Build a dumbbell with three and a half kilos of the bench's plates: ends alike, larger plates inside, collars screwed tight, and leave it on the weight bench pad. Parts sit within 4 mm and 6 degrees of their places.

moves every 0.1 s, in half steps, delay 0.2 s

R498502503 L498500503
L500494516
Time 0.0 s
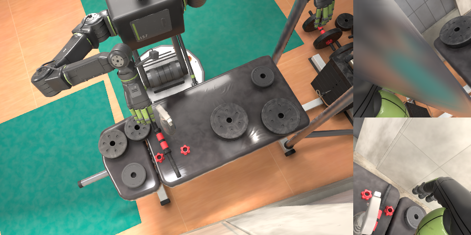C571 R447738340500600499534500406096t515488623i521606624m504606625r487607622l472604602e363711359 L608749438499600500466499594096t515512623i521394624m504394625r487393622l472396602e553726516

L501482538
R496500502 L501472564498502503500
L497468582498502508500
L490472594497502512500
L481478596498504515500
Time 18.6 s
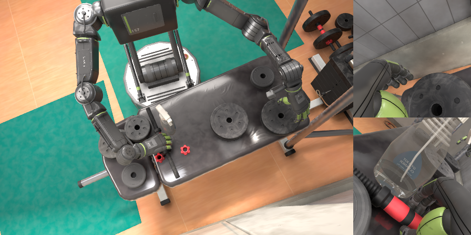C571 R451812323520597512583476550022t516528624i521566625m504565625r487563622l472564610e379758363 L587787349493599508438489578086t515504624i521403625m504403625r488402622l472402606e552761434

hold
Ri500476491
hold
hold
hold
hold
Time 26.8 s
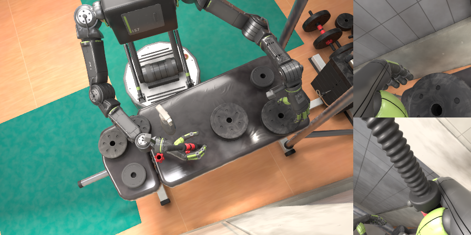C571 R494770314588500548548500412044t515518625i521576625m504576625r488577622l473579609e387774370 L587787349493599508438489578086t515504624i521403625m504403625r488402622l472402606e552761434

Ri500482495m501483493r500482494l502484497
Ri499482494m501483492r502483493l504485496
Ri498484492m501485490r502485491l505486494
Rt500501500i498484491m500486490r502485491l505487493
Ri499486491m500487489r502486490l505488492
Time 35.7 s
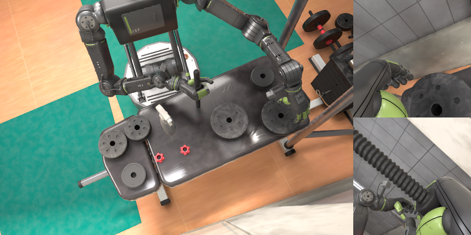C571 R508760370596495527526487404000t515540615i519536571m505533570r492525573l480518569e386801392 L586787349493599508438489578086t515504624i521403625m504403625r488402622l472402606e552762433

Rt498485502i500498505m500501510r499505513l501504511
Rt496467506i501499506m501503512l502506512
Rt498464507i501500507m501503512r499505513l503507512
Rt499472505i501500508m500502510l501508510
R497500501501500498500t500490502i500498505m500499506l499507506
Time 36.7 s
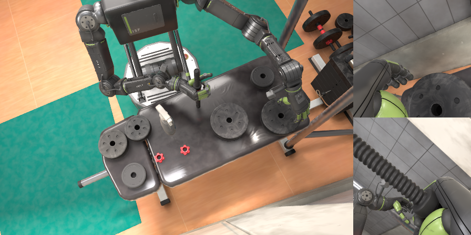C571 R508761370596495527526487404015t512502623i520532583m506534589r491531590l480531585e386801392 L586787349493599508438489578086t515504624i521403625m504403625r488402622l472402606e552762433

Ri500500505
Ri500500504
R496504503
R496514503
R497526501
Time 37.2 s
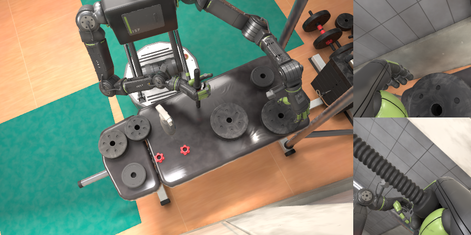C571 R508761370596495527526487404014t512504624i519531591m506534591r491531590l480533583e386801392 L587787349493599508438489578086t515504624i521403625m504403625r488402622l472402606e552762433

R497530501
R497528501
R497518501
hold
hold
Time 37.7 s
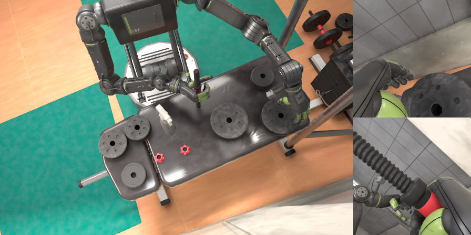C571 R508767370596495527526487404014t512504624i519531592m506534591r491531590l480533583e385804395 L587787349493599508438489578086t515504624i521403625m504403625r488402622l472402606e552762433

hold
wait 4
Rt500497500i500499493m500496489r501495488l502495490
Ri499499493m500495488r501494487l502495489
Ri499499493m500497489r501495488l502496490
Ri500500494m500500492r500499492l501500493
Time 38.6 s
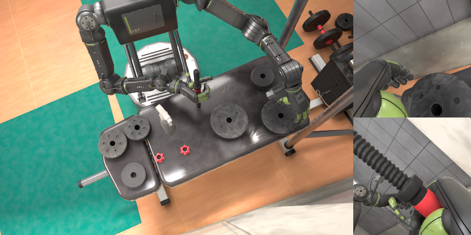C571 R508767370596495527526487404013t512503624i519531591m506533589r491530587l480531581e385804396 L587787349493599508438489578086t515504624i521403625m504403625r488402622l472402606e552762433

Ri500501495m500502494r499501494l501501494
Ri500501495m500503495r499502495l500502495
Ri500502495m500503495r499503495l501502495
Ri501502495m500503495r500503496l502502495
Ri501502496m500503496r500503496l503502494
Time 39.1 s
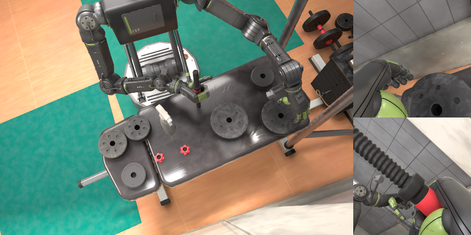C571 R508767370596495527526487404015t512501624i519531580m506531574r492526572l481529567e385804396 L587787349493599508438489578086t515504624i521403625m504403625r488402622l472402606e552762433

Ri500502496m500504496r499503495l503502493
Ri500503496r499503495l504502492
Ri500503496m499504496r499503495
Rt500502500i501503496r499503495l503501492
Rt502512501i501503496m499503495
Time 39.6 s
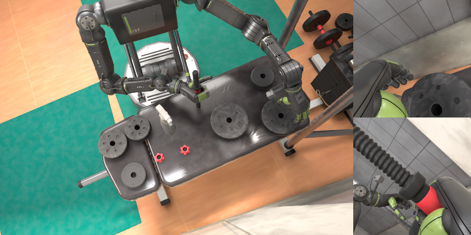C571 R508767370596495527526487404020t512500624i519534572m506536569r492531567l482530565e385804396 L587787349493599508438489578086t515504624i521403625m504403625r488402622l472402606e552762433

Rt504528501i501503496
Rt505537499i500503496m500502494
Rt505539493i500503495m501502493
Rt504538488
Rt500536484i500502495m501502494
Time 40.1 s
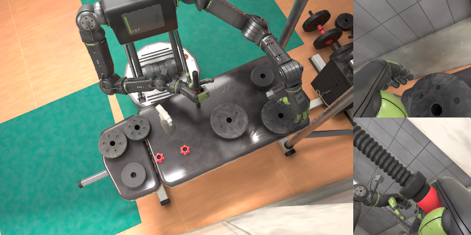C571 R508767370596495527526487404000t516526625i520538568m505536568r491531566l482530565e385804396 L587787349493599508438489578086t515504624i521403625m504403625r488402622l472402606e552762433

Rt500532482i499502495m501503494
Rt500531480i499502494m500502494
Rt499530478
hold
hold
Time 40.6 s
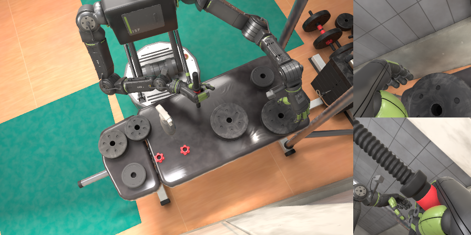C571 R508767370596495527526487404000t514556616i520539568m506537568r492532566l482530565e385804396 L587787349493599508438489578086t515504624i521403625m504403625r488402622l472402606e552762433

hold
R499478502
R499456502499500502500
R500450500493498510500
R501458498486496522500e506424413
R508462493483496529500e511402403
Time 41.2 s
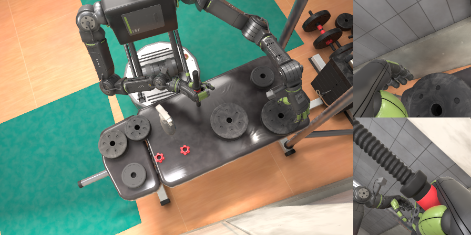C571 R508763370596495526526487404000t512558613i520539568m505537568r492532566l482530564e386802393 L587787349493599508438489578086t515504624i521403625m504403625r488402622l472402606e552762433

R514462489482496531500
R520464483481496533500
R523464476479496532500
R525464468479498532500
R525466463480498530500
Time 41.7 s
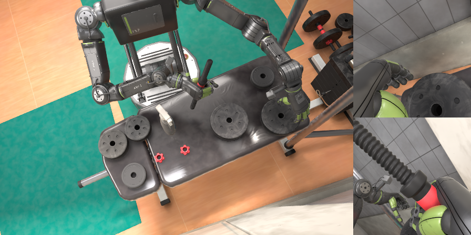C571 R512754368593523529534481408000t512558613i520539568m505537568r492532566l482530564e387779372 L587787349493599508438489578086t515504624i521403625m504403625r488402622l472402606e552762433

R518470455478498529500e534380472
R511478447476498530500e527388482
R498484438477498528500e521400490
R486494435475498528500
R471502429473498527500
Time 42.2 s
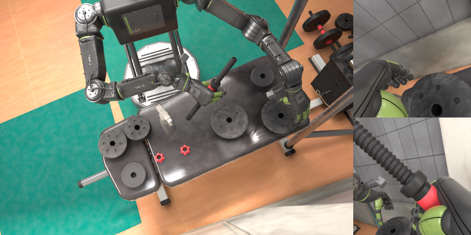C571 R519748356581554523542474413000t512558613i520539568m505537568r492532566l482531564e392749362 L587787349493599508438489578086t515504624i521403625m504403625r488402622l472402606e552762433

R459510430474496525500
R448516431474496525500
R441520434474496525500
R438524437472496524500e491478500
R436526441472494524500e491482500
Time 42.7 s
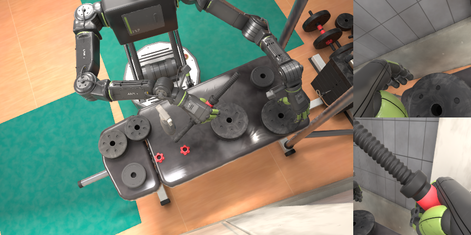C571 R510750336565576510552466422000t512558613i520539568m505538568r492532566l482531564e388734361 L586787349493599508438489578086t515504624i521403625m504403625r488402622l472402606e552762433

R436526445474494525500e493486501
R439524449474494525500
R447522458478494522500
R457516469482494518500
R474510485487496512500
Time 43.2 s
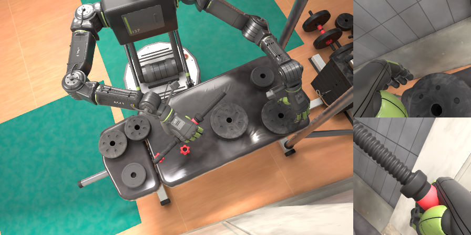C571 R493757318546589492564461434000t512558613i520539568m505538568r492532566l482531564e379730361 L586787349493599508438489578086t515504624i521403625m504403625r488402622l472402606e552762433

R490504497496500504500
hold
hold
hold
hold
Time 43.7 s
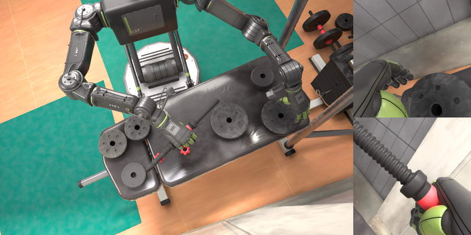C571 R488760313538591485569461440000t512558613i520539568m505538568r492532566l482531564e377730361 L587787349493599508438489578086t515504624i521403625m504403625r488402622l472402606e552762433

R497500505
R496500507
hold
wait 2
L503518495
L509536487
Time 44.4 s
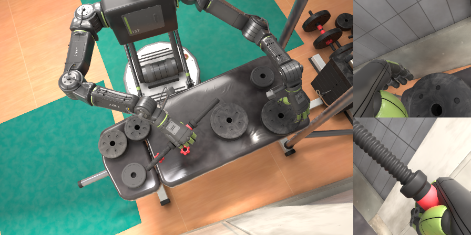C571 R488760314538591485569461439000t512558613i520539568m505538568r492532566l482531564e377730361 L587787349493599508438489578086t515504624i521403625m504403625r488402622l472402606e552762433

L508542484
L508542484
L510542485501500498500
L509540487
L506540488500500500500
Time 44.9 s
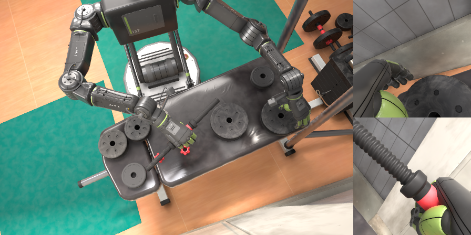C571 R488760314538591485569461439000t512558613i520539568m505538568r492532566l482531564e377730361 L590797345493599509438489578086t515504624i521403625m504403625r488402622l472402606e550763430

L503544490
L500544496
L496540503
L496524507
hold
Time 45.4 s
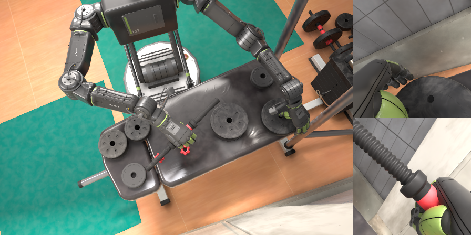C571 R488760314538591485569461439000t512558613i520539568m505538568r492532566l482531564e376730361 L592809341493599510438488578086t515504624i521403625m504403625r488402622l472402606e546764425

hold
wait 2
Lt500494500i500506500m500505500r500505500l500501500
hold
Lt500495500i500506500m500505500r500505500
Lt500495500i500506500m500505500r500505500l501510504
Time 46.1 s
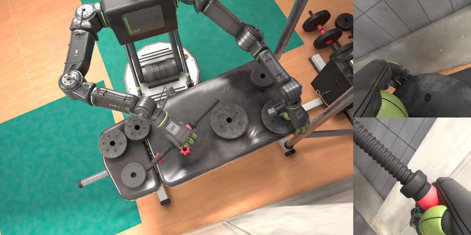C571 R488760314538591485569461439000t512558613i520539568m505538568r492532566l482531564e376730361 L592811342493599509438488578080t515500624i521406625m504405625r488405622l472403606e546766425

Lt500495500i500506500m500505500r500505500l501515504
Lt500499500i500501500m500505500r500505500
Lt500492501i500505501m500502500r500506500l500503500
Lt501473498i500515500m500506499
Lt502455492i499525498m500511499
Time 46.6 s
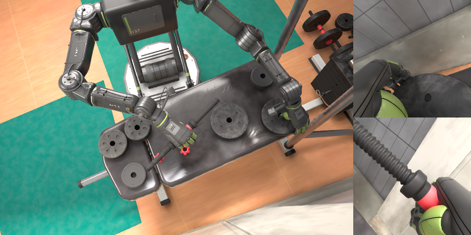C571 R488760314538591485569461439000t512558613i520539568m505538568r492532566l482531564e376730361 L592811341493599509438488578072t515497624i521410625m504411625r488413622l473417610e546766425

Lt503451488i499527497m500513498r500507500
Li499529496m500515498
Ll500501500
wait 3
L494486508490500493500
L489470512480500483500
L486458518472498479500
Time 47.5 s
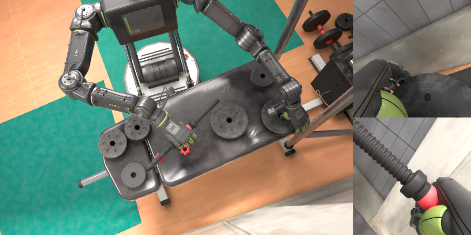C571 R488760314538591485569461439000t512558613i520539568m505538568r492532566l482531564e377730361 L592811342493599509439488578067t516493625i521411625m504411625r487415622l473416609e546766425

L483456520469500477500
L480458521467500477500
L479460523470500476500
L478464525470500476500e509514561
L477466527469500477500t501453488m501515498r501507499
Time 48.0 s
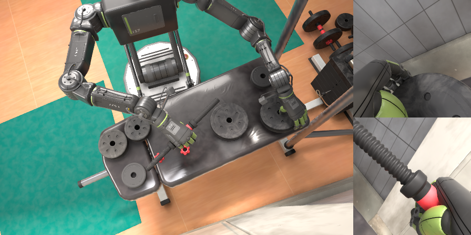C571 R488760314538591485569461439000t512558613i520539568m505538568r492532566l482531564e376729361 L590802344511598486439518577067t516493625i521411625m503411625r487415622l473416609e552774444

L476468530469500477500
L473472531470500476500
L472474533470500476500
L471478535470500476500
L471482535470500476500
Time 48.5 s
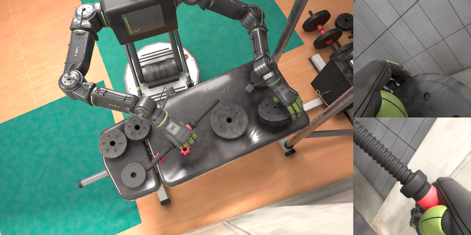C571 R488760314538591485569461439000t512558613i520539568m505538568r492532566l482531564e376729361 L586792350532586460447551567067t516493625i521411625m504411625r487415622l473416609e554778462

L471484535470500476500
L470488536470500476500
L470490536472498477500e440564530
L472494537472498477500e426570523
L470496536472500477500e408576514
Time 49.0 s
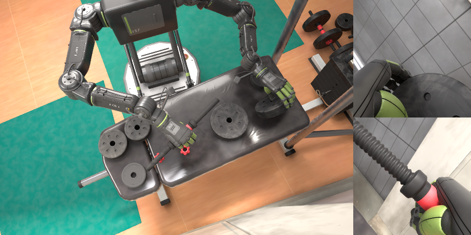C571 R488760314538591485569461439000t512558613i520539568m505538568r492532566l482531564e377730361 L579785358548562438462578549067t516493625i521411625m504411625r487415622l473416609e545790476

L472498533475500478500e401572501
L477498528476498481500e388570481
L480502526480498483500e382560467
L482506522485498486500e429532482
L484508519488498487500t500453488e492502507
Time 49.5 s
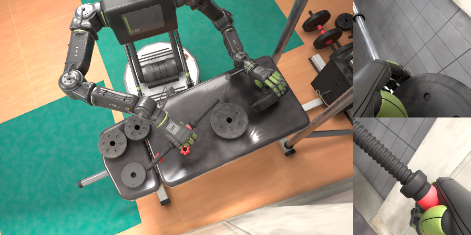C571 R488760314538591485569461439000t512558613i520539568m505538568r492532566l482531564e377730361 L572783366558534426478594526067t516493625i521411625m504411625r487415622l473416609e519809480

L485506517488500489500e529486522
L491504509493502492500e529486513
L496502503e518494500
Le513498493
hold
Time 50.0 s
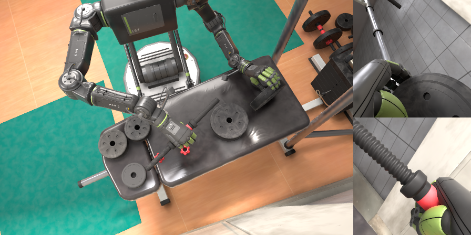C571 R488760314538591485569461439000t512558613i520539568m505538568r492532566l482531564e377729361 L569783371561518423489598514067t516493625i521411625m504411625r487415622l473416609e512812483

Lt499469495i500520499m501510499r501505500
Lt500492500i500505500m500502500r500501500
Lt500501500i500498500m500499500r500498500l500498500
Lt500503500i500497500m500497500r500496500
Lt500508499i500494500m500494500r500494500l500493499
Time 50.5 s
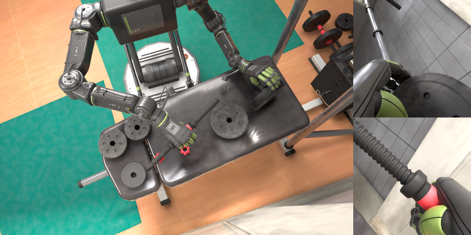C571 R488760314538591485569461439000t512558613i520539568m505538568r492532566l482531564e377730361 L569783371561518423489598514069t516494625i521410625m504410625r487414622l473416609e512812483

L497500501500500500500t499513499i500490500m500489500r500490500l500491498
Lt499508500i500493500m500492500r500493500
Lt500502500i500501500m500499500l500496499
Li500505500m500505500l500497499
R496500503 Lt501499500
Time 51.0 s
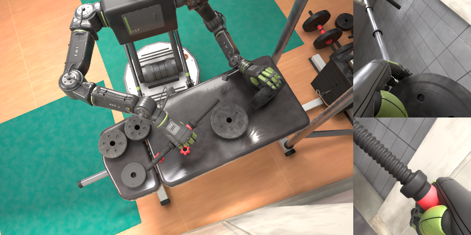C571 R488760314538591485569461439000t512558613i520539568m505538568r492532566l482531564e377730361 L569783371561518423489598514090t514504624i521399625m504399626r487404622l472405607e512812483

L493498505
L479494523502500501500t501500500
L473492536504498504500t501500500
L482490522508498506500e456514493
L493488505510500507500e480510478
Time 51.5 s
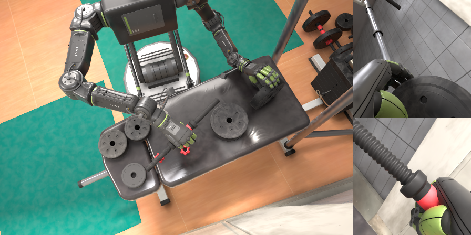C571 R488760314538591485569461439000t512558613i520539568m505538568r492532566l482531564e377730361 L567783374561520423488598516084t515503624i521404625m504404626r487403622l472403606e510812485

L499486497510500507500e508500484
L501486498508500506500e542488501
L501486498510502507500e576472518
L504484497517500515500e619446527
L505480494525500522500
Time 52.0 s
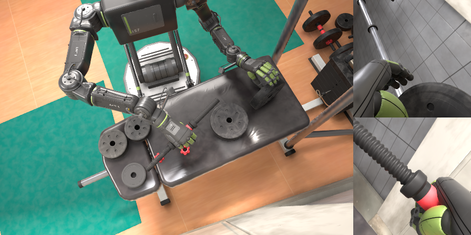C571 R488760314538591485569461439000t512558613i520539568m505538568r492532566l482531564e377730361 L566780375559531425481595524084t515503624i521404625m504404626r487403622l472403606e506813485

L505486491530500524500
L505490491530500524500
L504494493528500523500
L503496495528502523500
L503498495528502523500
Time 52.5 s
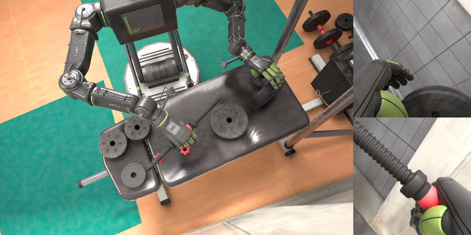C571 R488760314538591485569461439000t512558613i520539568m505538568r492532566l482531564e377730361 L567777373550559437463581546084t515503624i521404625m504404626r487403622l472403606e537795489

L503500495528500523500
L501504494530500524500
L500506496530500524500
L500506496528500523500e532452464
L501508494528502523500
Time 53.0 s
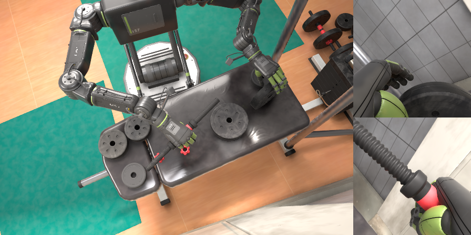C571 R488760314538591485569461439000t512558613i520539568m505538568r492532566l482531564e377730361 L568778372534583457448555565084t515503624i521404625m504404626r487403622l472403606e553778482

L503510495528502523500
L500512496528500523500
L500512496528500523500
L498512495527500523500
L497512496524502519500
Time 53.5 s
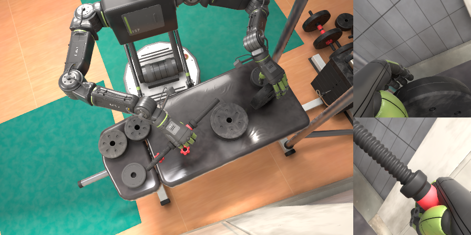C571 R488760314538591485569461439000t512558613i520539568m505538568r492532566l482531564e377730361 L569782371514597482439523576084t515503624i521404625m504404626r487403622l472403606e558768471

L498510499521502515500
L500506500513500509500
L497502501
hold
hold
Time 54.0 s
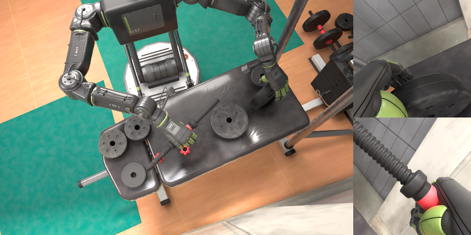C571 R488760314538591485569461439000t512558613i520539568m505538568r492532566l482531564e377729361 L569784371500600501438499579084t515503624i521404625m504404626r487403622l472403606e558768460

Lt500495500i500506500m500504500r500504500l500504502
Lt500494500
Li500506500m500505500r500505500l500504502
Lt500495500i500506500m500505500r500505500l500504501
Lt500495500i500506500m500505500r500505500l500504501
